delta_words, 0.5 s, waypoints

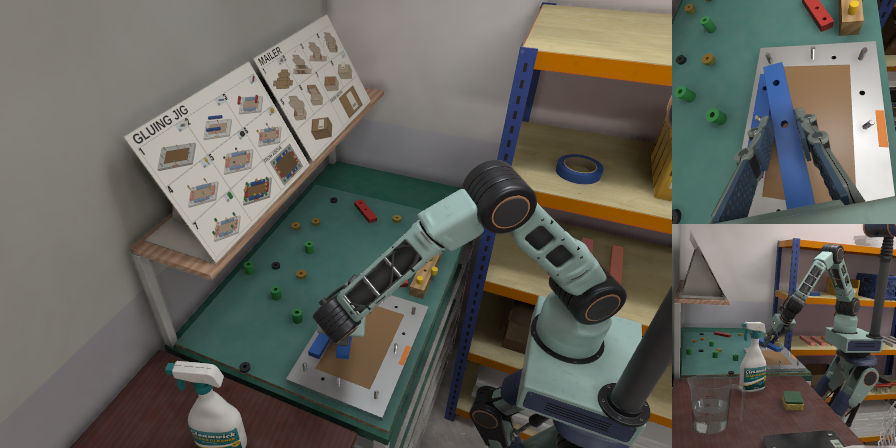R 4 893 767, 7 77 64, 99 2 -13, 30. Base. Camera 1010, -2 62 79, 100 3 0

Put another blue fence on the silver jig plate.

R right 105 down 6 near 28 cw 16 close 30 B500500500
